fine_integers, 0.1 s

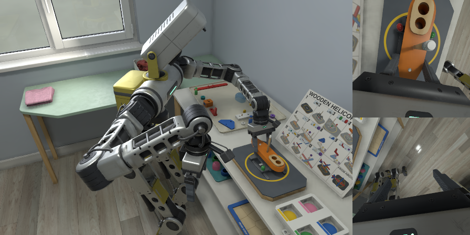R 331 -399 340, 0 0 -100, 0 -100 0, 110. L 497 91 99, 19 -24 -95, -78 -63 0, 58. Base. Camera 476 -904 917, -30 77 -57, 94 34 -4
33105,-39948,33998,-31414,5,-2,11000,49686,9127,9892,26845,-12877,4206,5756,0,0,0

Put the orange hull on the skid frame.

33089,-39952,33999,-31414,6,-2,11000,49685,9132,9399,26834,-12870,4241,4752,0,-1,3
